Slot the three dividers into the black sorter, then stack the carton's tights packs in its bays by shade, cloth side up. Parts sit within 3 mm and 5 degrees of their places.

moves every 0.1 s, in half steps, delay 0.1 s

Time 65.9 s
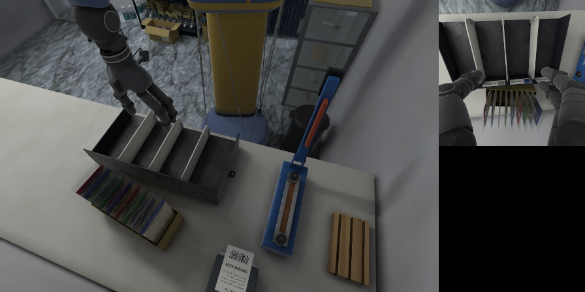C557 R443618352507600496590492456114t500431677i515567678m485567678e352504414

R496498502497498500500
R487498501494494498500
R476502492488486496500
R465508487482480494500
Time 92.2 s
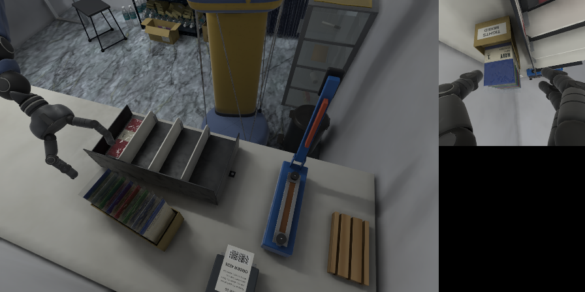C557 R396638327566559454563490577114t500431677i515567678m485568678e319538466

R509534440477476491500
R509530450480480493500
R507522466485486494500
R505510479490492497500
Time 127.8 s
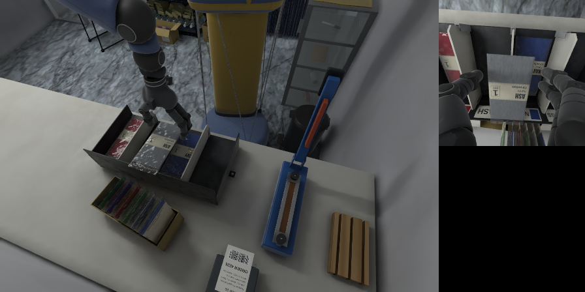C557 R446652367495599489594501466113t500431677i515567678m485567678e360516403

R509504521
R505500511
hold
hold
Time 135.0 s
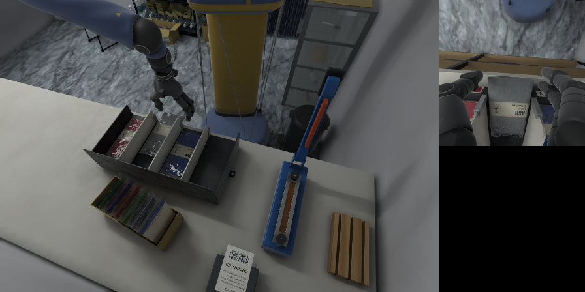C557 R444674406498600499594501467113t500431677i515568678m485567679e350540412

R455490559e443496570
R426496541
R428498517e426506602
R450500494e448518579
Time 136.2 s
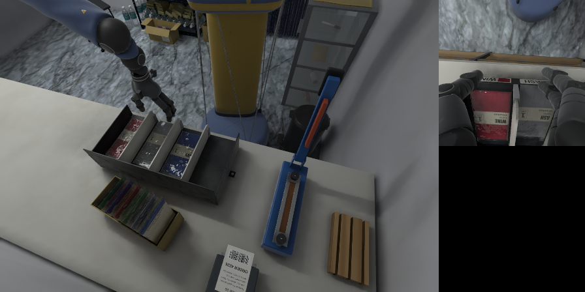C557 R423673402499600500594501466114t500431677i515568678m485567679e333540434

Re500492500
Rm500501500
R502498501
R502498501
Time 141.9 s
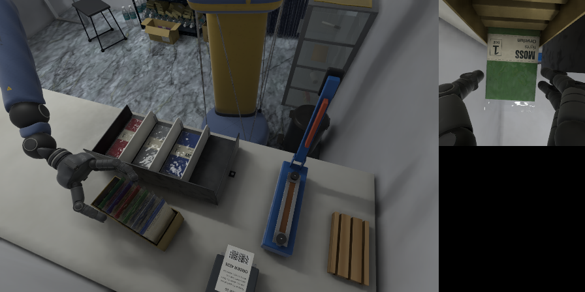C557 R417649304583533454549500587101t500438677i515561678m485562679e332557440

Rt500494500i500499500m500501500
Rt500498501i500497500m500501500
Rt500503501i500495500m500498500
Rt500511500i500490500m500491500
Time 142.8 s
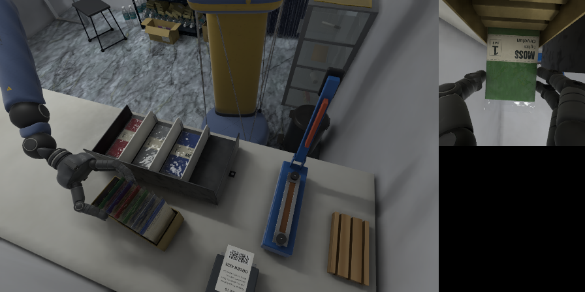C557 R417649304582533454549500587093t500439677i515556678m485553678e332557440

R503494502
R503486502
R502472501
R502448501
R502426501
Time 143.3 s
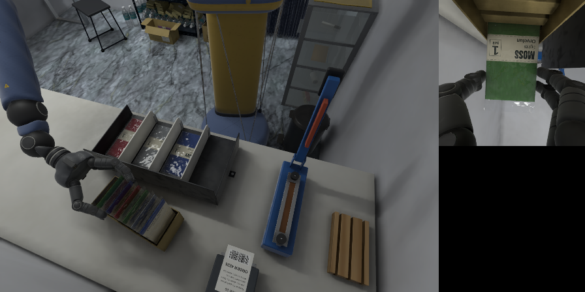C557 R417646304582533454549500587093t500439676i515556678m485553678e331556440

R503406502500500500500e486460517
R501398506503502502500e483450520
R502402511509506504500e481448526
R503410517514508505500e482452529
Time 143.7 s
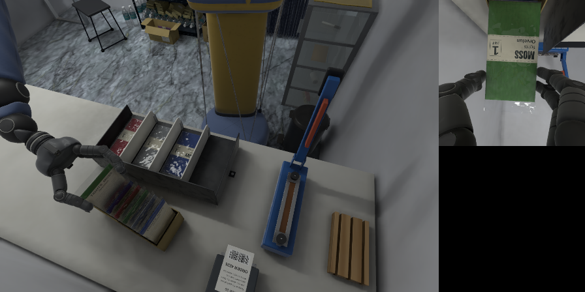C557 R417625305581535453551498586093t500439676i515556678m485553678e326544447

R499420522520510507500e483450530
R497432528525514510500
R499440532528516513500
R501444533531518512500
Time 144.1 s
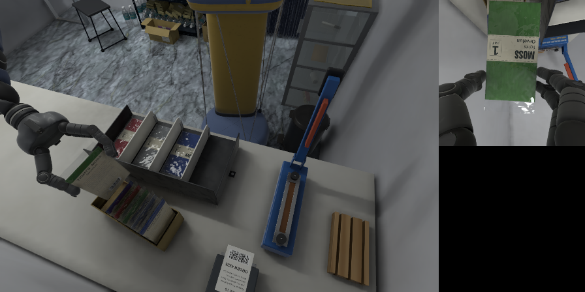C557 R416612309575545451559489580093t500439676i515556678m485553678e323536453

R505454531532518513500
R509464529532518513500
R516476526532518513500
R521486525532518513500
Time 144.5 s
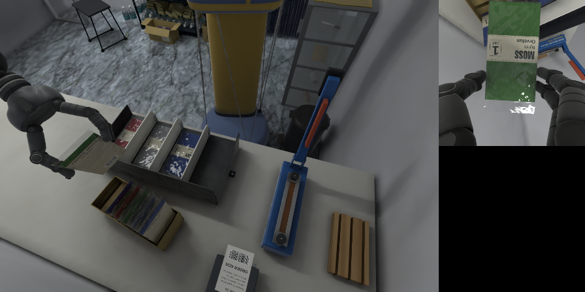C557 R417604316562563454572476565093t500439676i515556678m485553678e322526455

R530498524532520513500e522462459
R536508521531520515500
R540516519531520515500
R544522517532520513500
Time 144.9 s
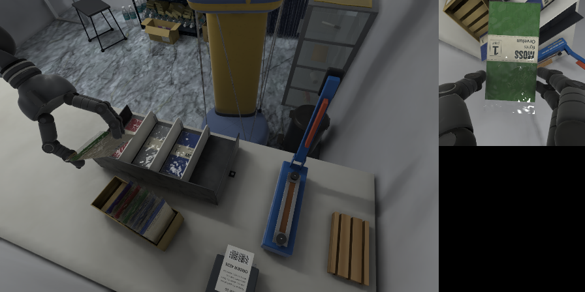C557 R422605320551576461581471550093t500439676i515556678m485553678e325520450

R546528518531520512500
R544528517529520514500
R543526519531520515500
R544526517531520515500
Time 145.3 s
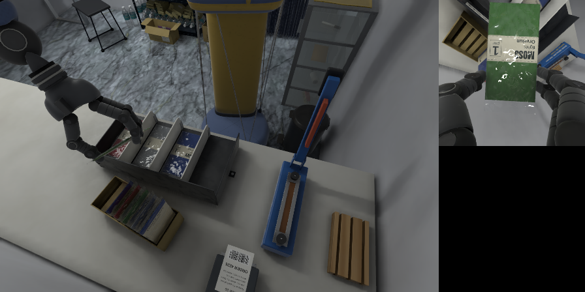C557 R431613324538589474591469528093t500439676i515556678m485553678e336514432

R546530515529520514500
R548534515531520512500e564486421
R548538512532520513500e572488417
R548542512531520515500e578498416
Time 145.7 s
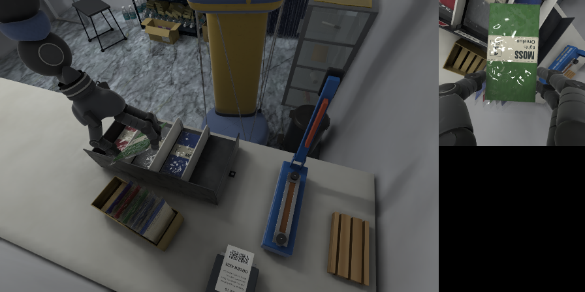C557 R439619326529595487596472510093t500439676i515557678m485553678e345512420

R549546511529520514500e581508418
R549548511529520514500
R550548509529520514500
R551552507529520514500
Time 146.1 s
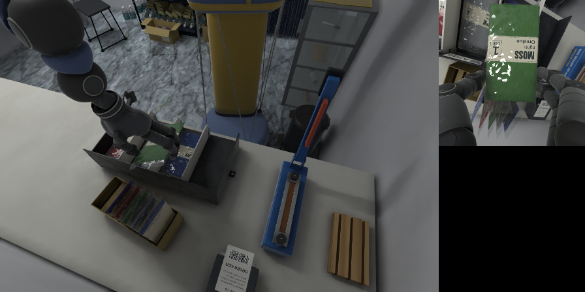C557 R448629328519598505598481491093t500439676i515557678m485553678e361512403

R551552507529520514500
R550552506528520513500e594532434
R544546507526518511500e590518444
R537538507522516511500e587510451
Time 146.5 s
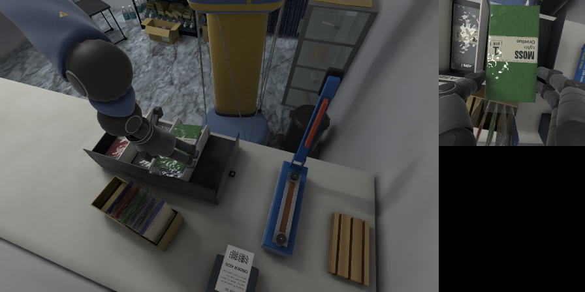C557 R459642330512596526596495472093t500439676i515557678m485553678e384519386

R526524504514510508500e563506467
R518514503509506504500e540510479
R508504503e520510490
Re508504496
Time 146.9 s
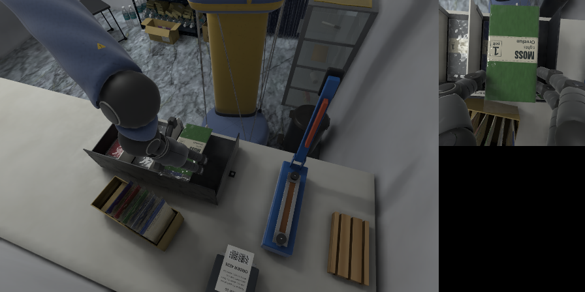C557 R463646330511594533594501466093t500439676i515557678m485553678e392519382

hold
hold
R503502502
R503510502499502502500
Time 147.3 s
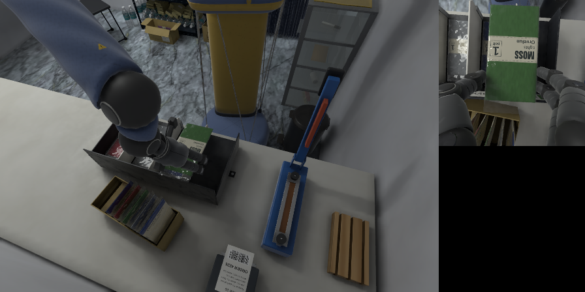C557 R463646330511594533594501466093t500439676i515557678m485553678e392519381

R503520502498502503500
R502524504496502502500
R502526504496500502500
R502522504
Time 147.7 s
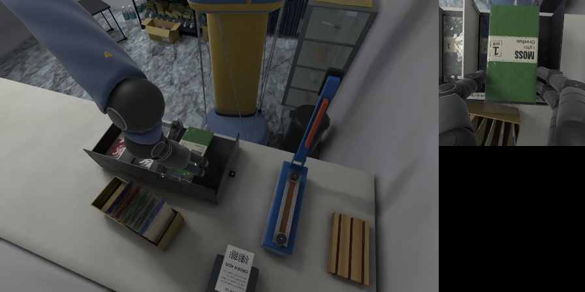C557 R463652330510595531594502465093t500439676i515557678m485553678e392522381

R503516502499500502500
R502508501t500508500i500491500m500497500
Rt500503500i500497500m500499500
Rt500499500i500501500m500501500
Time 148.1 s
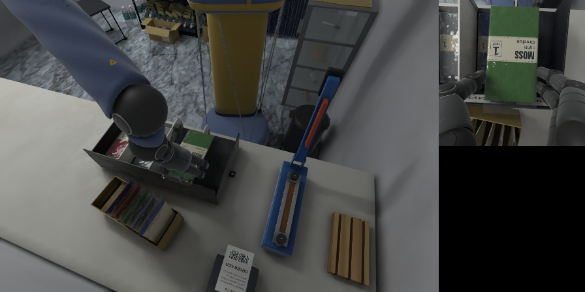C557 R463654330509595530594502465093t500439676i515557678m485552678e393524380

Rt500498500i500502500m500503500
Rt500497500i500503500m500504500
Rt500496500i500504500m500505500
Rt500491500i500510500m500513500
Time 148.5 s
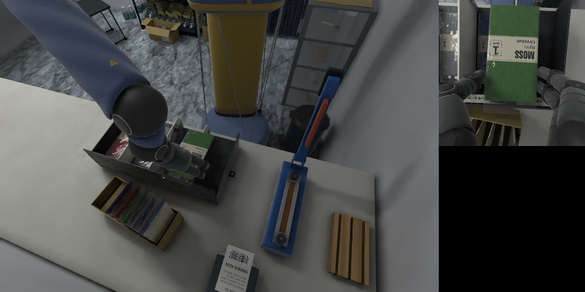C557 R463654330509595530594502465098t500437676i515559678m485555678e393524380

Rt500494500i500508500
Rt500497500
hold
hold
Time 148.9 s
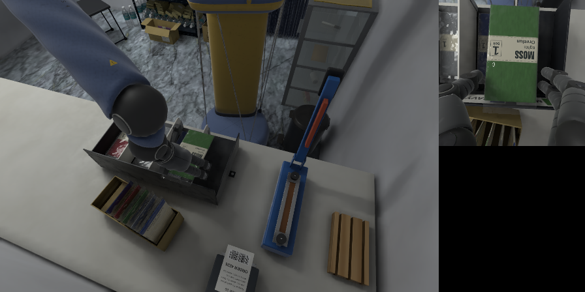C557 R463654330509595530594502465114t500431676i515568678m485567678e393524381

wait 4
R504490505
R504482508
R507470515497500500500
R509462521496500502500
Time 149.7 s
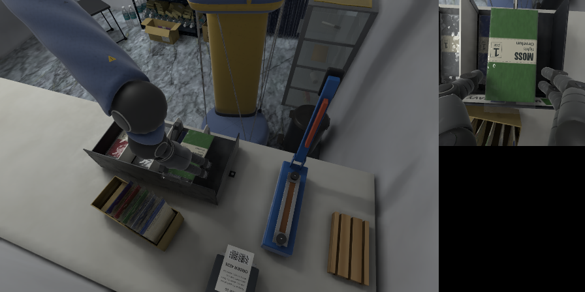C557 R464652332509595530594502465114t500431676i515568678m485567678e391522381

R513468534487500505500
R519484546477498508500e467480518
R522496555470498511500e470480518
R525502557465500512500
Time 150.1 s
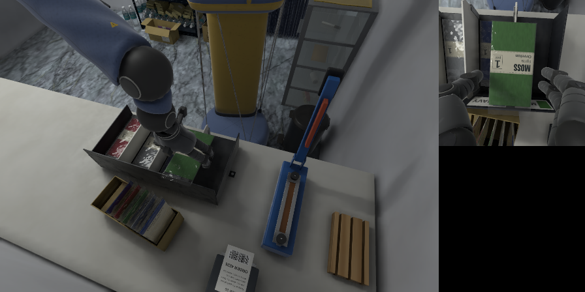C557 R466648338505598518594502466114t500431676i515568678m485567678e386519384

R527508561465500512500
R526508560469498509500
R524508559475498507500
R522512558484500506500e506506495
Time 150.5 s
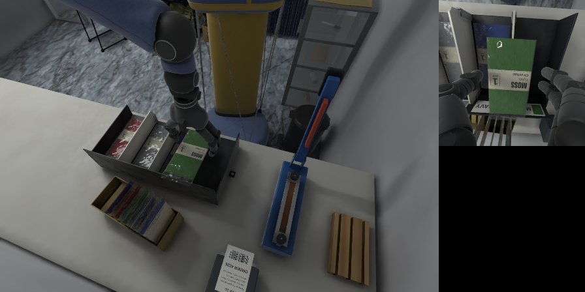C557 R471650349496600495594502466114t500431676i515568678m485567678e384516386

R519512553493500503500e509506494
R517510544
R514506532
R509504521
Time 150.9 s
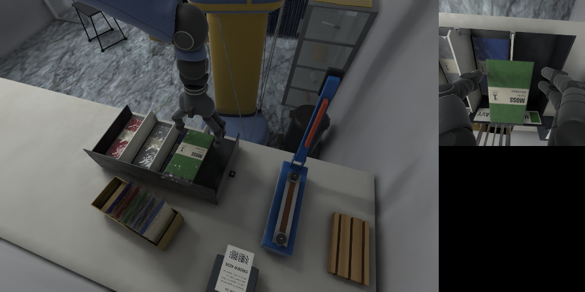C557 R475653360495599489594501466114t500431676i515568678m485567678e386518385

hold
hold
hold
R500500503
R499504502
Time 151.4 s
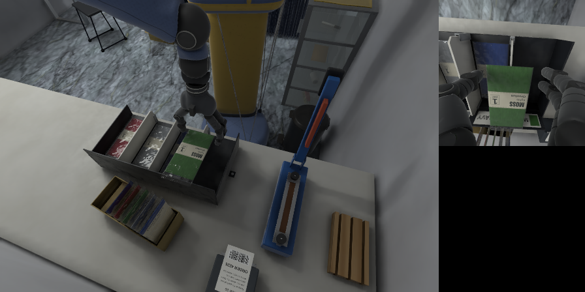C557 R475653361495599490594502466114t500431676i515568678m485567678e386518385

R499508502
R497510500498500499500
R499508502
R499504502
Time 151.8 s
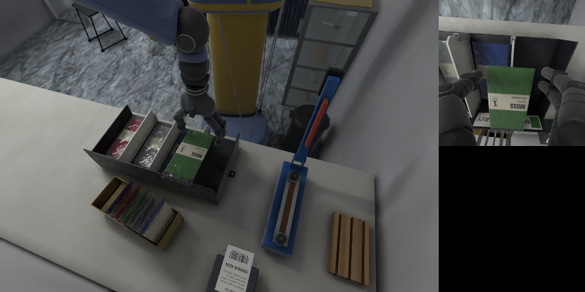C557 R474655361495599489594501466114t500431676i515568678m485567678e385520385

R500500503
hold
Rt500509500i500496500m500496500
Rt500516500i500488500m500488500
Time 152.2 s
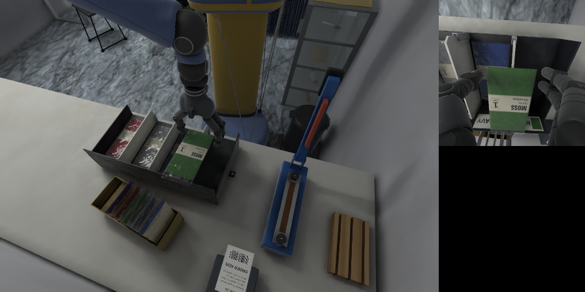C557 R474656361495599489594501466114t500431676i515568678m485567678e385520385

Ri500488500
Rt500507500i500488500m500488500
Rt500495500i500499500m500499500
Rt500499500i500497500m500498500
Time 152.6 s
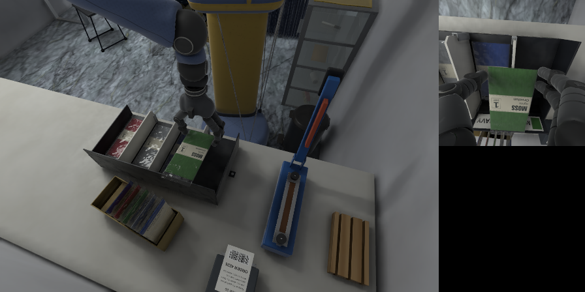C557 R474656361495599489594501466097t500439677i515559678m485558678e385520385

Rt500506500i500496500m500497500
Rt500509500m500496500
Rt500512500i500492500m500492500
Ri500491500m500491500
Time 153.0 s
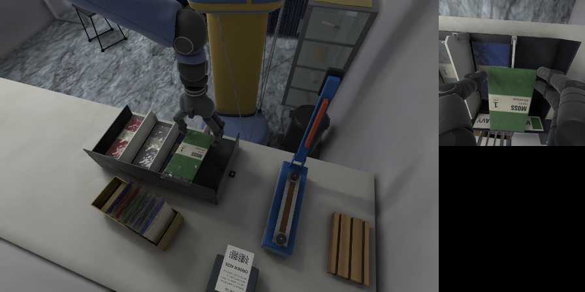C557 R474656361495599489594501466096t500440676i515559678m485558678e385520385

hold
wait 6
R503496502
R502494504
R504486505
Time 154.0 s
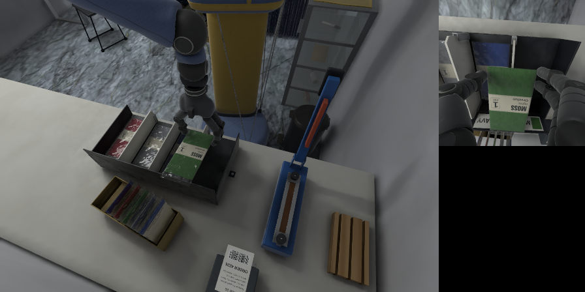C557 R474656361495599489594501466095t500440677i515558678m485558678e385520385

R505480506
R513476512
R525478520503500500500
R549482531506500499500e534492483
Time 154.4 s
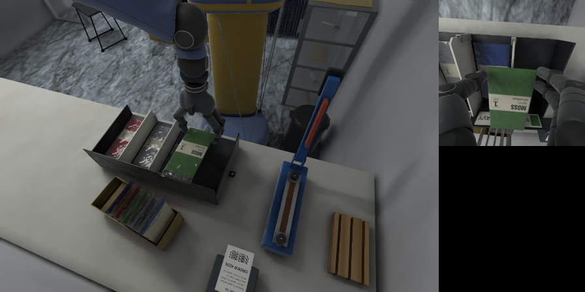C557 R475652362495599489594501466095t500440677i515558678m485557678e386518385

R571490541508498499500e550498475
R581496551510498497500e560508472
R578502556510498497500
R562504557507500497500
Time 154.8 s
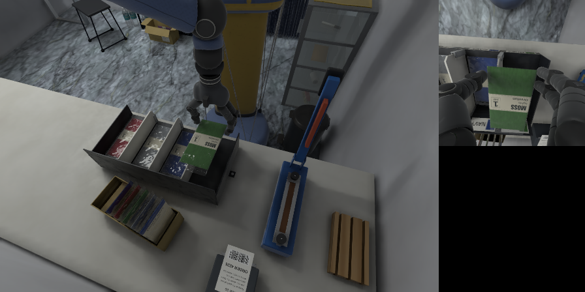C557 R487651370497600494594501467095t500440677i515558678m485557678e395518380

R541514556
R525530545
R513546529e513538492
R505564511e506546495
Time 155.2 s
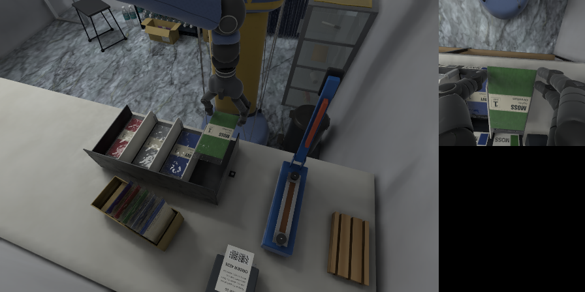C557 R497654380498600497594501467095t500440677i515558678m485557678e403522376

R500572497
R499566492
R501554496
R501532498500498500500
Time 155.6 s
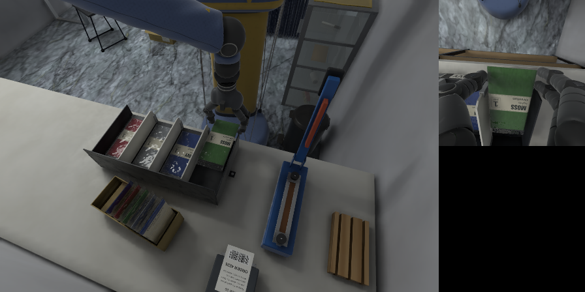C557 R497670380498600498594501467095t500440677i515558678m485557678e405535375

R502518501
R502506501
hold
hold
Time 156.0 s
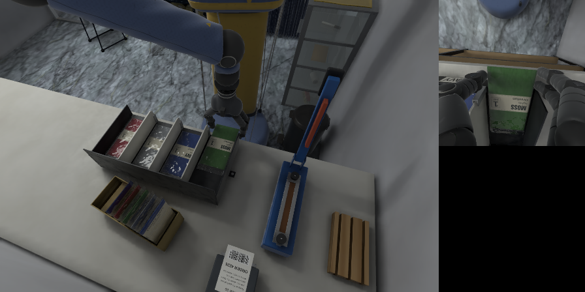C557 R497674380498600498595501467095t500440677i515558678m485557678e405537375

hold
R502500501
R500504500
R499506502
R499504502t500508500i500494500m500494500
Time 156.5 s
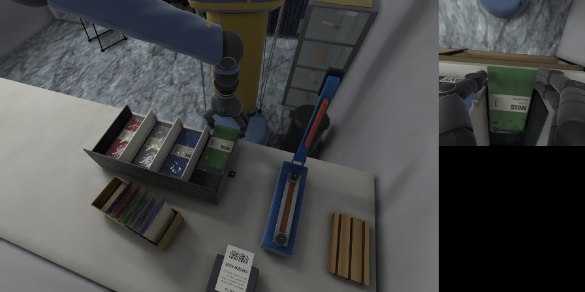C557 R497674380498600498595501467095t500440677i515558678m485557678e405537375

Rt500503500i500498500m500498500
R502500501t500499500i500501500m500501500
Rt500498500i500502500m500502500
Rt500497500i500503500m500503500
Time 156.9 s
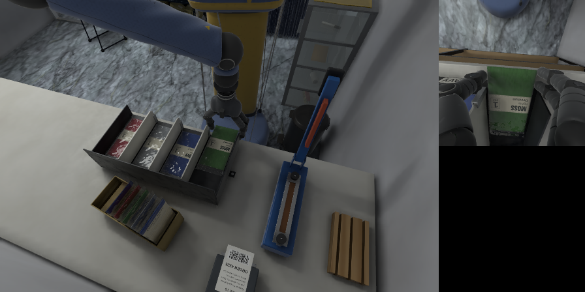C557 R497675380498600498595501467097t500439677i515559678m485558678e405538375

Rt500496500i500504500m500504500
Rt500492500i500508500m500508500
Rt500494500
hold
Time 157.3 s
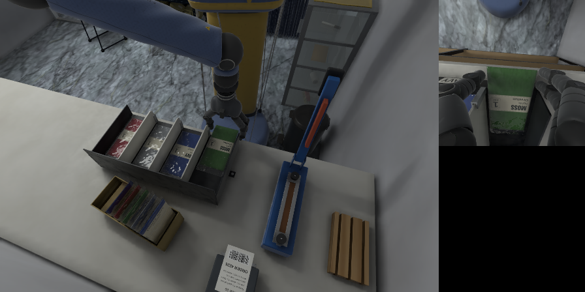C557 R497676380498600498595501467109t500433677i515565678m485564678e405538375

hold
hold
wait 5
R505496511
R508494523e507496497
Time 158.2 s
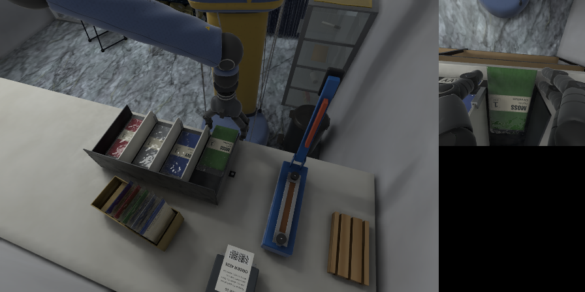C557 R497675380498600498595501467114t500431677i515567678m485567678e405538375

R517490542502500501500
R520488558503502500500
R510484569
R490488572501502498500
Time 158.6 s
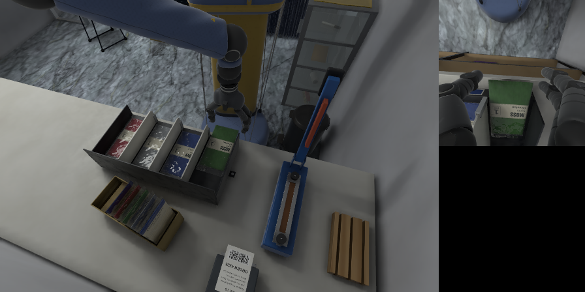C557 R499673391498600499594501466114t500431677i515568678m485567678e408538374

R454492558e450500518
R426496538503500500500e422492530
R428498515
R451500497
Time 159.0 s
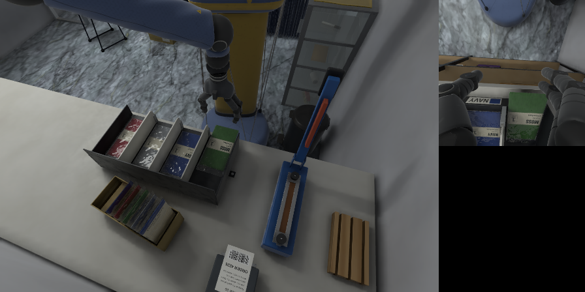C557 R487673399499600499594501466114t500431677i515568678m485567678e396537379

R471498472
R483498456
R484498447
R482498446e476488512
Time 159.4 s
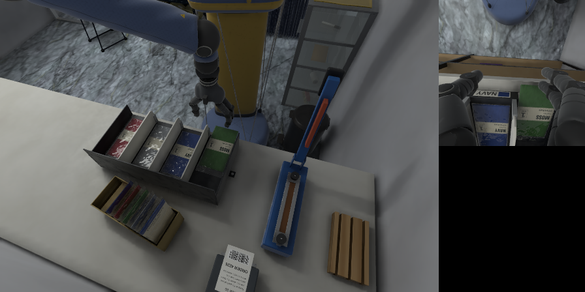C557 R482673393499600500594501466114t500431677i515568678m485567678e390537381

R481496444
R482496446
R488498459
R493500473
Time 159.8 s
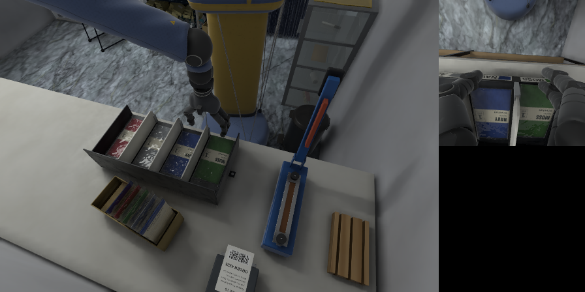C557 R478673381499600500594501466114t500431677i515568678m485567678e386534384

R498498489
hold
hold
hold
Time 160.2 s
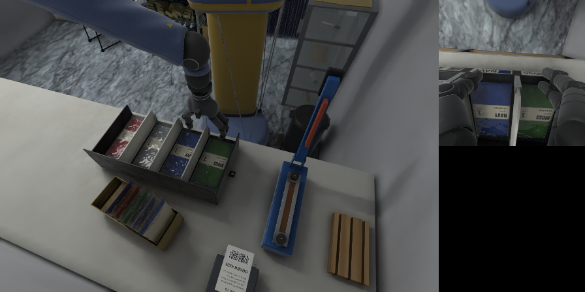C557 R477673379499600500594501466114t500431677i515568678m485567678e385534384

R502494504
R504486505
R504474508
R505466511e499476502
